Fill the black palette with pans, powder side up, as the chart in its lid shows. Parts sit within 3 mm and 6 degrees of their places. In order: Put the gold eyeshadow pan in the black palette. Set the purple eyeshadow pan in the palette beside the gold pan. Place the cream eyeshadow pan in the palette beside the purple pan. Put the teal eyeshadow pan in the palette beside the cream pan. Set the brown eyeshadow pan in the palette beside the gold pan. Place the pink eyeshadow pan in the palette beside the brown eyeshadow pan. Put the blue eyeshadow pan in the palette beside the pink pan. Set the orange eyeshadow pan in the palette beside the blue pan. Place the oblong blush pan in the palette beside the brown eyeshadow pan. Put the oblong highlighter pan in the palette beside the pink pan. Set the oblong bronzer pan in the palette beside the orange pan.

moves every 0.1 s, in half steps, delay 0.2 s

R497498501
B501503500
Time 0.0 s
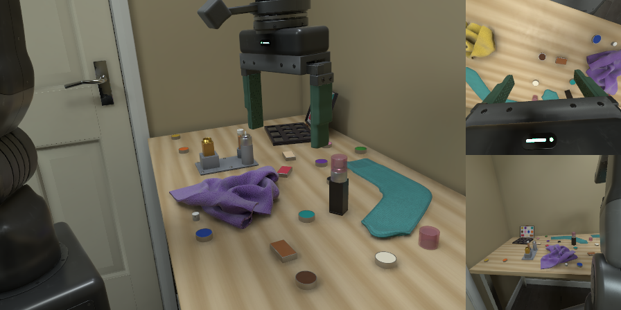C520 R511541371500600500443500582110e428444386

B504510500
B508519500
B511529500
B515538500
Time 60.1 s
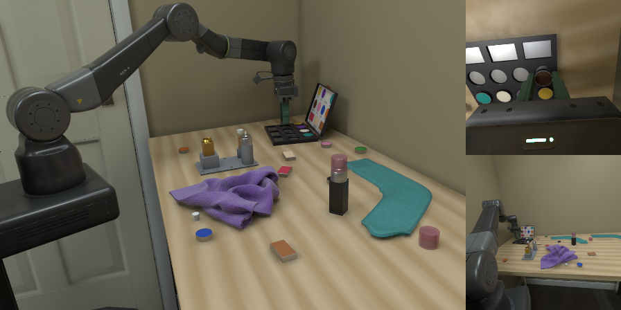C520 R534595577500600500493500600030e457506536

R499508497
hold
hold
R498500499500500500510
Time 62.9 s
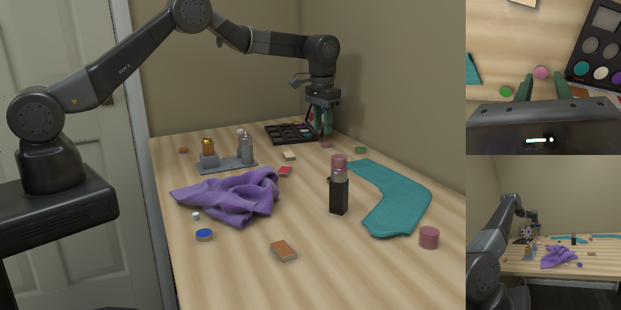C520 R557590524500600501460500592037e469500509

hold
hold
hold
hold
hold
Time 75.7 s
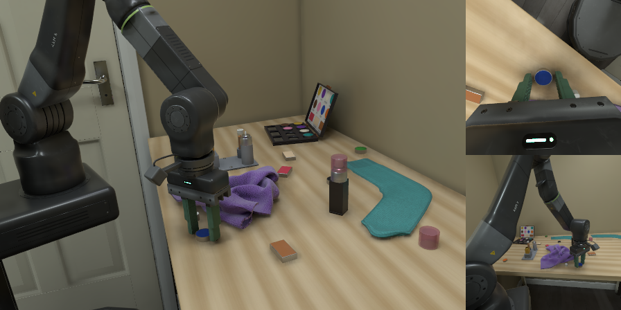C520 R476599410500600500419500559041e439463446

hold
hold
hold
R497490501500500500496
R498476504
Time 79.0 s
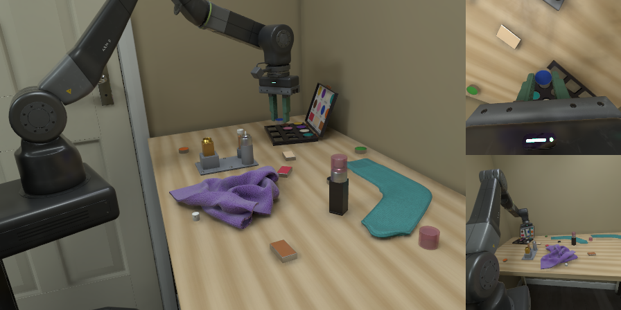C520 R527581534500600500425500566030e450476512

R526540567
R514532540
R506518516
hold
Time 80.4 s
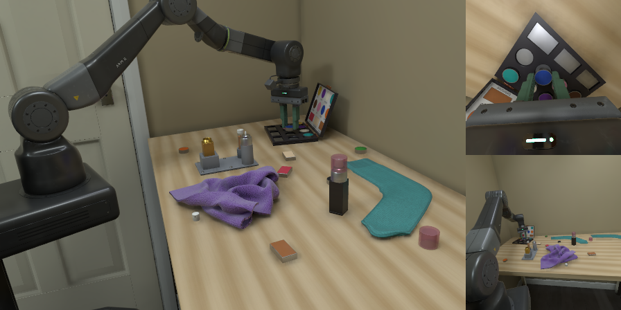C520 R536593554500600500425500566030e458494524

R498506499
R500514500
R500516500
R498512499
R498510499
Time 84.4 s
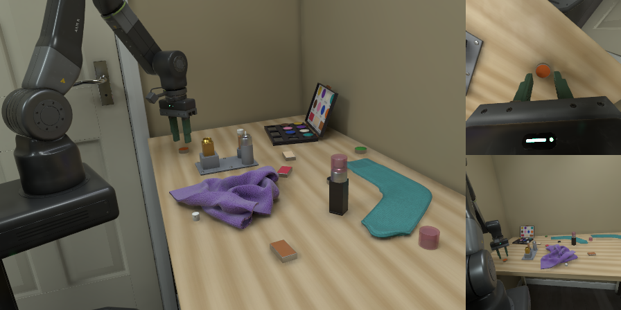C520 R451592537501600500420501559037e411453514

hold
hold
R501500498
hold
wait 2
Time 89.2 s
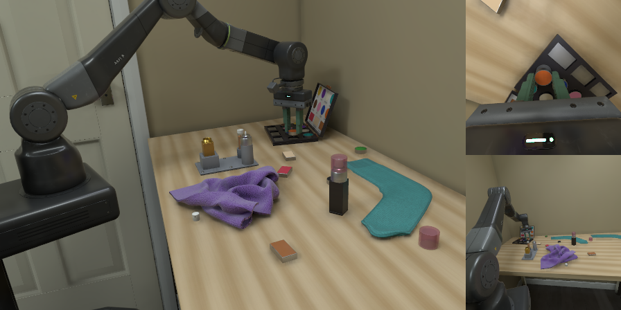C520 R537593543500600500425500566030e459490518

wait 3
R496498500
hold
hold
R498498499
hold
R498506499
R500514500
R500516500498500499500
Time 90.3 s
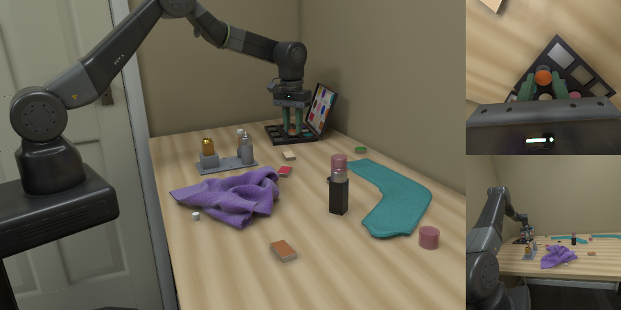C520 R537593543500600500425500566030e459490518

R498512499
R498508499
R498506499
R498504499
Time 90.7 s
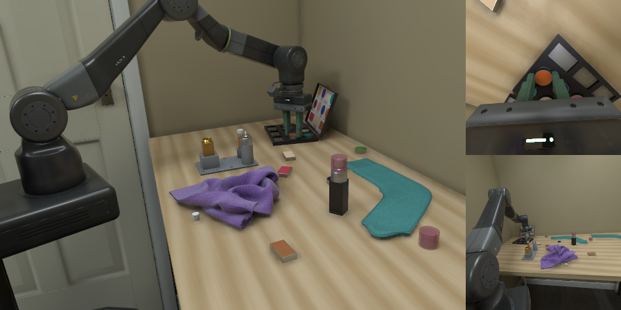C520 R537597543500600499425501566030e460492519

hold
hold
R498498499500500500510
R498498499500500500507
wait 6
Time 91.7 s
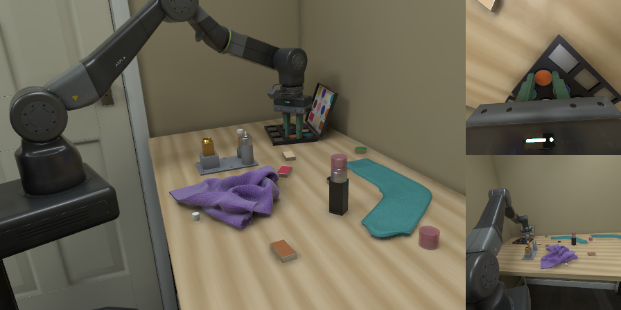C520 R537598543500600499425501566030e460492519

hold
hold
R497484496
R496470494502500501500
R494460480502498501500
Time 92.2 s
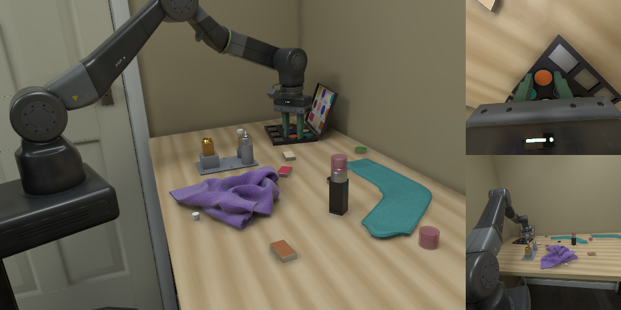C520 R537598543500600499425501566037e460492519

R491458458500494500500
R484466431500492500500
R477478408500490500500
R476488396500488500500
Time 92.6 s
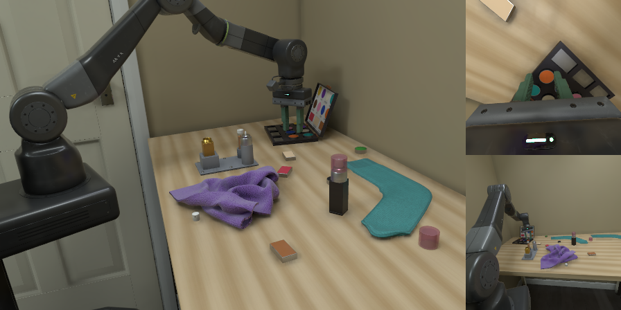C520 R536590538500600500423500564037e458486515

R477494394500486500500
R475498393500486500500
R474498395498488499500
R474500395498488499500
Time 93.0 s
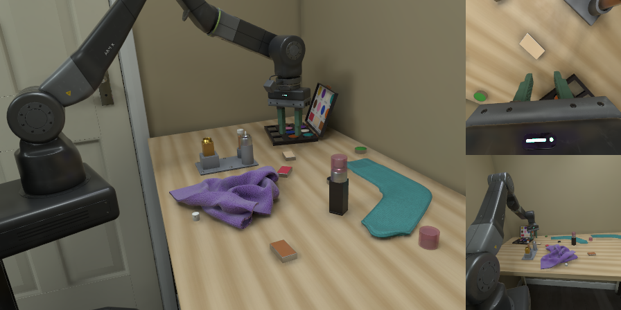C520 R530587513500600501417500556037e454475500

R476504396499486502500
R477508403499488502500
R477512417500490500500
R483516446498492499500
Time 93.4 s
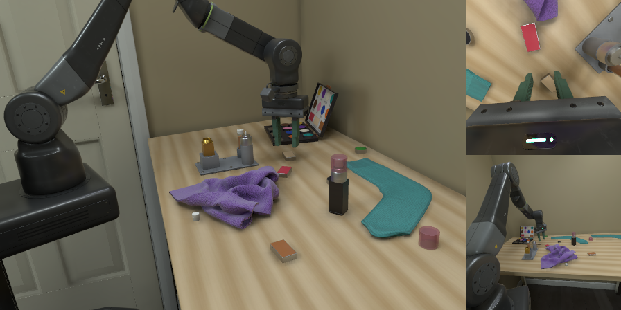C520 R525588493500600501412500548037e453471492

R490518473498496499500
R495514491
hold
hold
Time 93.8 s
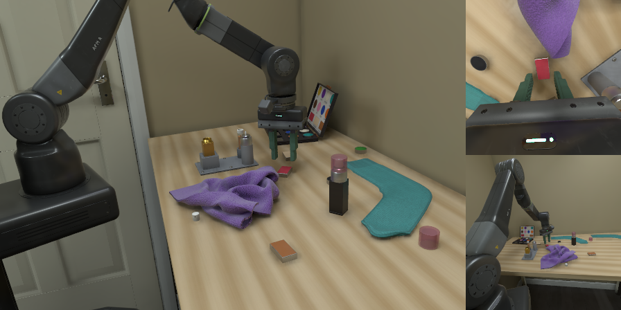C520 R522592480500600500410500543037e453471486

hold
hold
R499516502500496500500
R499532502500492500500
R497532501
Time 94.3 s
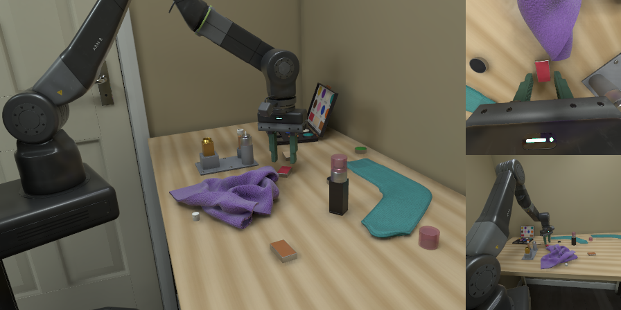C520 R522593479500600500410500543037e454471485

R498520499
R498510499
hold
hold
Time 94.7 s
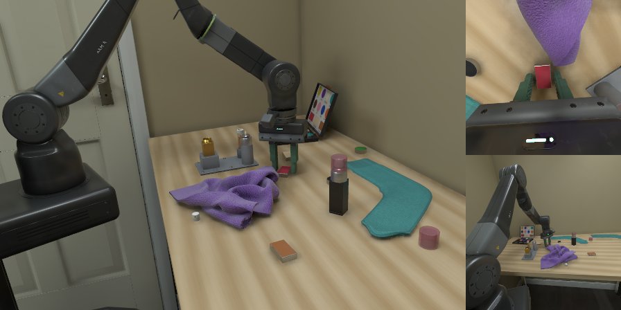C520 R522599479500600500408500540037e457474486

hold
hold
R497498501501500498486
hold
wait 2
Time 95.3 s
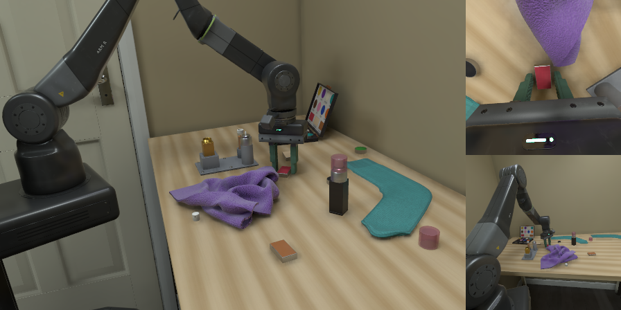C520 R522599480500600501408500540037e457474486

hold
hold
R497496501
R499486502498498499495
R497474505
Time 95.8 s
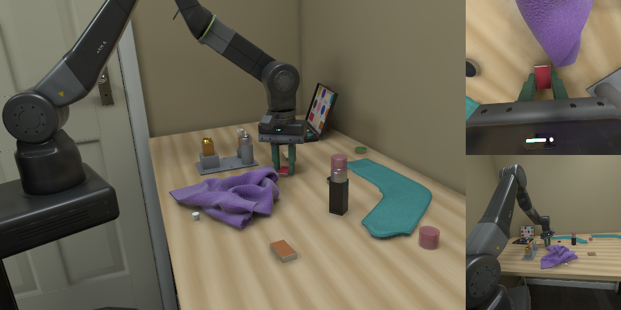C520 R522599480500600501408500540027e457474486

R497464516500498500500
R497460530500496500500
R500462557500492500500
R497466582500488500500
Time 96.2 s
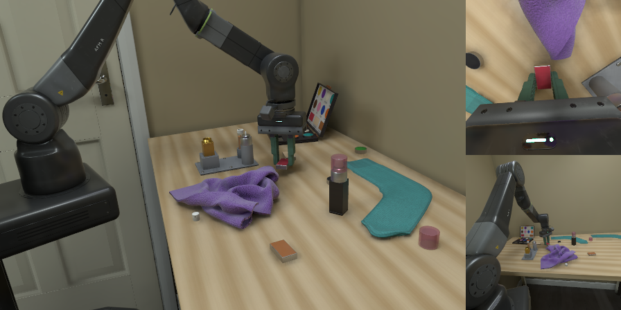C520 R522592483501600500407501538027e453471487

R497470596500486500500
R499476601500486500500
R497484605500486500500
R497488605502486501500
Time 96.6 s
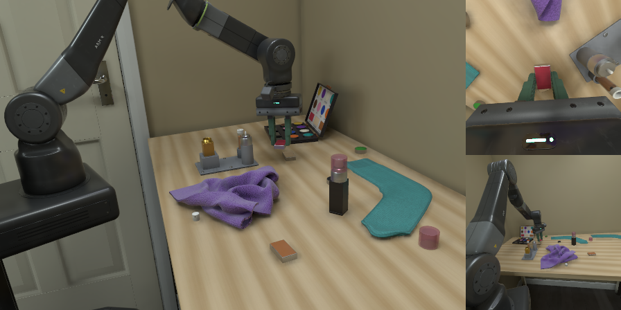C520 R522586500501600500405501530027e450469494

R497490605502484501500
R497494605501484498500
R497498605501486498500
R497498605502486501500
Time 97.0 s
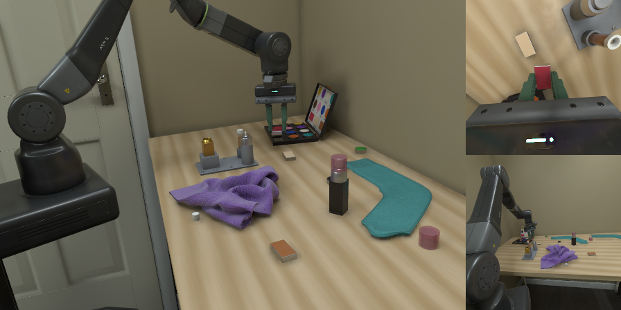C520 R523584524500600500402500518027e449472506

R497502605502484501500
R497506605500484500500
R498510603500484500500
R499514601503486499500
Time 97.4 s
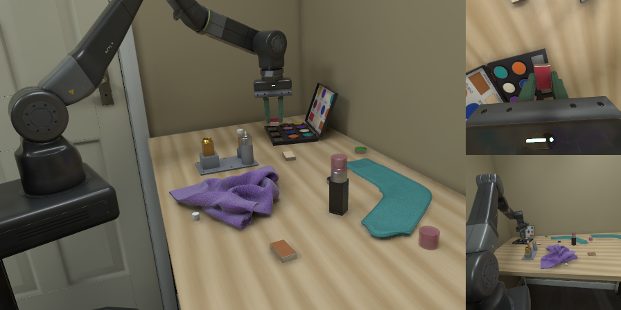C520 R523585547500600500400500507027e448477517

R498520594503486499500
R497526582501488498500
R499528555500492500500
R500522524
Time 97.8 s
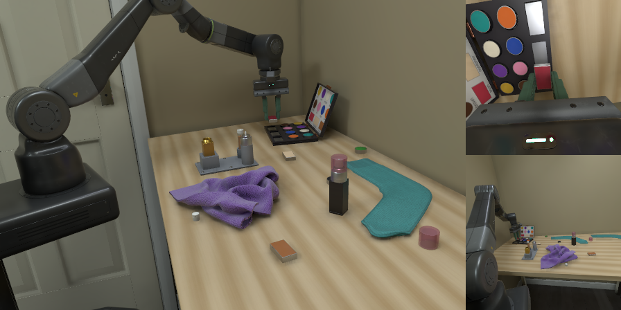C520 R523589569500600500400500496027e449487529

R499512506
hold
hold
hold
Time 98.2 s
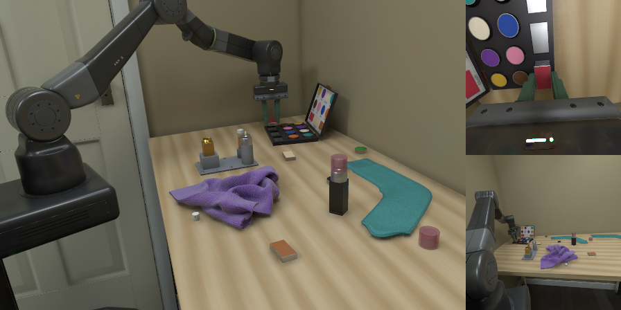C520 R523593575500600500400500493027e450493534

R499506497
R499512497
R499514497
R499512497
R499510497
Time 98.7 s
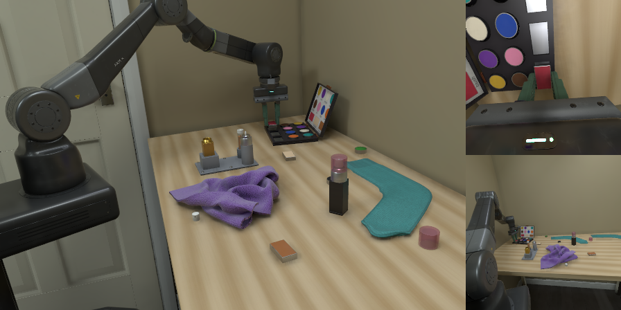C520 R523595575500600500400500493027e450494535

R498506499
R498502499
hold
hold
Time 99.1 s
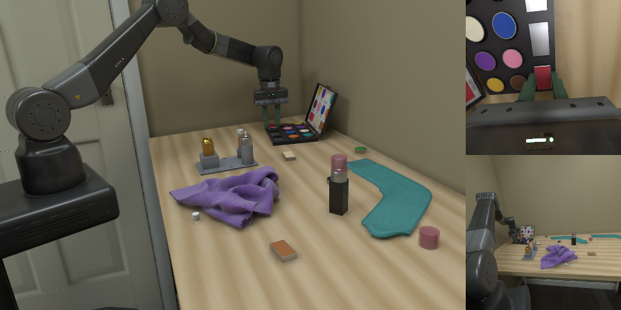C520 R523597575500600500400500493027e451495535

R498498499500500500510
R498498499500500500506
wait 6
R499486497
R501474494
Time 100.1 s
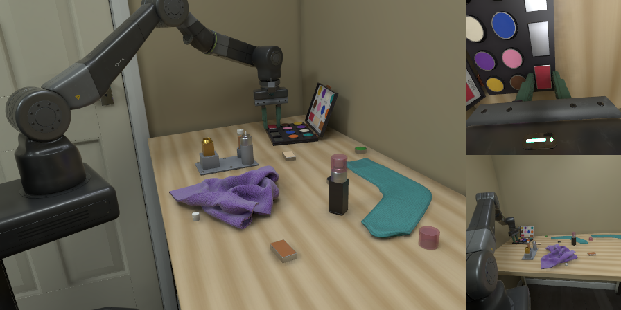C520 R523597575500600500400500493033e451495535

R500464482
R502460468
R505464443
R507474419
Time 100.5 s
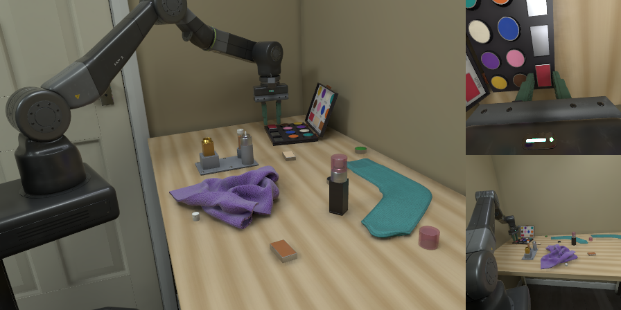C520 R523593573500600500400500493033e450492533

R506484406500498500500
R506490401
R507494400
R509496400
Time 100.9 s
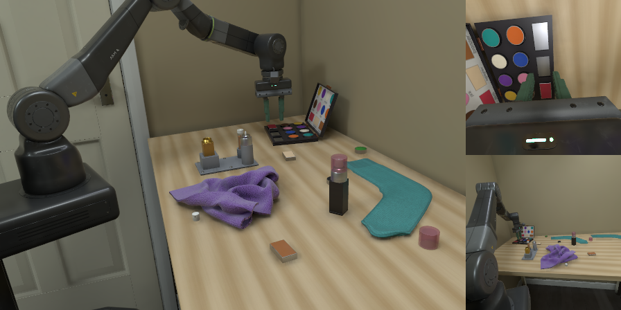C520 R524587557500600500400500493033e450483524

R508498402
R508500402
R506502401
R505504403500498500500
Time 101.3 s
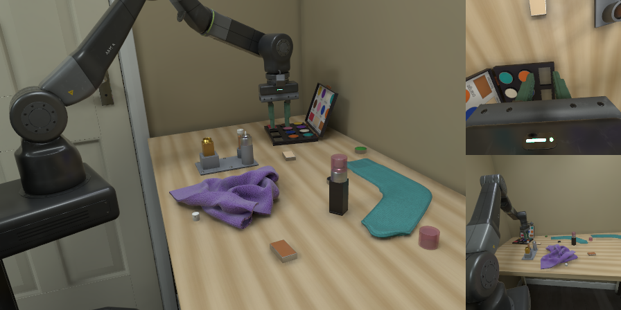C520 R526587535500600500400500492033e451478513

R506510412
R506516426
R502520453
R499520478
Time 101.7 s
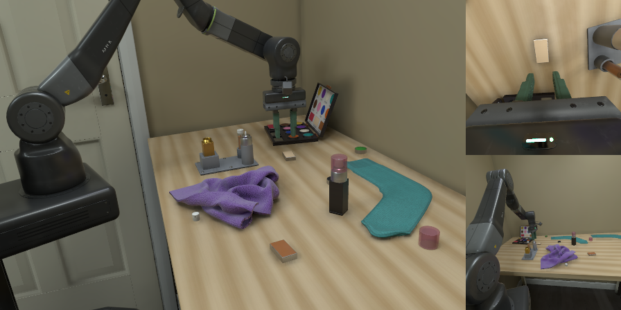C520 R528588514500600501400500492033e453475502

R499512493
hold
hold
hold
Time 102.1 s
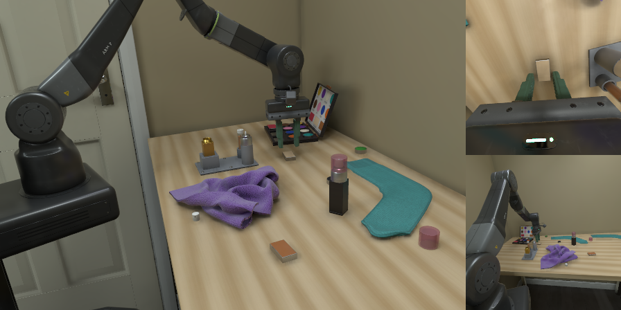C520 R528592507500600501400500492033e456476500

hold
hold
R497498501
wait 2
R498516499500500500505
R498534499
R498532499
R498520499
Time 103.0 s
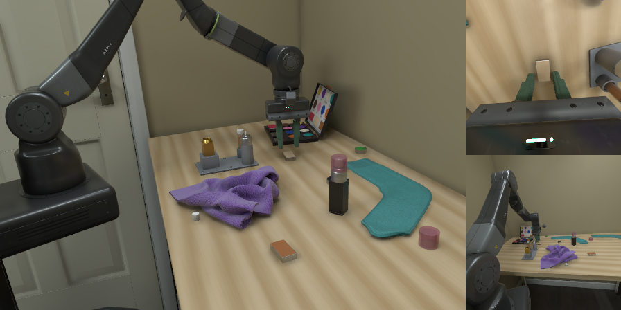C520 R528594507500600500400500492033e456477500

hold
R497502501
hold
hold
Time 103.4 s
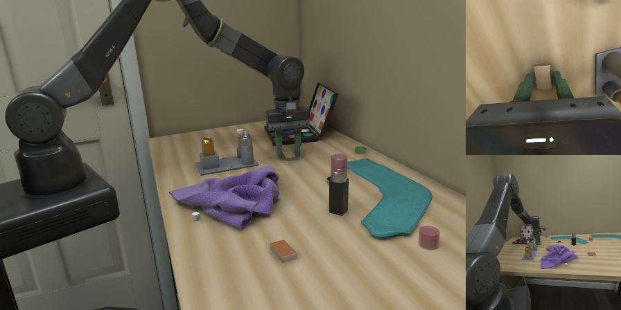C520 R528599507500600500400500492038e458480501

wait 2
R498498499499500497486
hold
R497498501500500500500
hold
